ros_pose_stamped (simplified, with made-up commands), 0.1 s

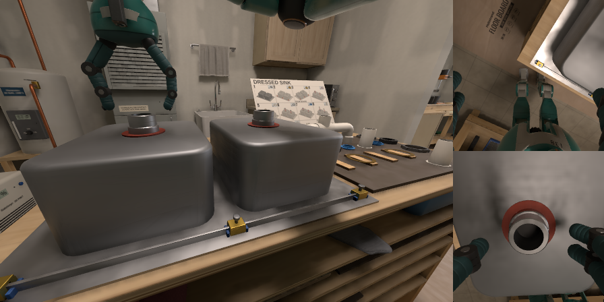R 487 -166 186, 0 1 -100, -49 -87 -1, 80, tips 0 -49 145, 12 48 146, -12 48 146. L 468 71 349, 0 0 -100, 0 -100 0, 126, tips 0 75 145, 12 -74 147, -12 -74 147. Base. Head -46 20. Camera 172 -67 196, 65 -67 -34, -72 -70 0
right_pose: {position: {x: 0.4870, y: -0.1662, z: 0.1861}, orientation: {x: -0.967, y: 0.256, z: 0.000, w: 0.006}}
right_gripper: {position: 0.0804}
right_thumb: {thumb_x: 0.0000, thumb_y: -0.0493, thumb_z: 0.1454}
right_index: {index_x: 0.0115, index_y: 0.0482, index_z: 0.1463}
right_middle: {middle_x: -0.0115, middle_y: 0.0482, middle_z: 0.1463}
left_pose: {position: {x: 0.4680, y: 0.0715, z: 0.3493}, orientation: {x: 1.000, y: 0.001, z: 0.000, w: 0.002}}
left_gripper: {position: 0.1261}
left_thumb: {thumb_x: 0.0000, thumb_y: 0.0751, thumb_z: 0.1454}
left_index: {index_x: 0.0115, index_y: -0.0740, index_z: 0.1466}
left_middle: {middle_x: -0.0115, middle_y: -0.0740, middle_z: 0.1466}
base: {forward: 0.0000, left: 0.0000, turn_left: 0.000}
head: {pan: -0.800, tilt: 0.349}

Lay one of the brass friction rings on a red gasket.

right_pose: {position: {x: 0.4870, y: -0.1664, z: 0.1898}, orientation: {x: -0.967, y: 0.256, z: 0.000, w: 0.006}}
right_gripper: {position: 0.0806}
right_thumb: {thumb_x: 0.0000, thumb_y: -0.0488, thumb_z: 0.1454}
right_index: {index_x: 0.0115, index_y: 0.0484, index_z: 0.1463}
right_middle: {middle_x: -0.0115, middle_y: 0.0477, middle_z: 0.1463}
left_pose: {position: {x: 0.4683, y: 0.0715, z: 0.3491}, orientation: {x: 1.000, y: 0.001, z: 0.000, w: 0.002}}
base: {forward: 0.0000, left: 0.0001, turn_left: 0.000}
